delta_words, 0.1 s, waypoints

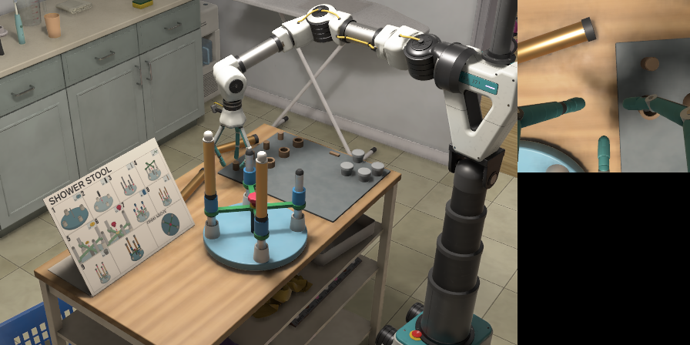R -80 1283 2082, 1 100 0, 94 0 33, 54, tips 0 -33 200, 29 17 199, -29 17 199. Base. Camera 1383, 0 54 84, 100 0 0

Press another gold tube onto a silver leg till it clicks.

R down 16 ccw 1 close 1i500500500m500500500 B500500500
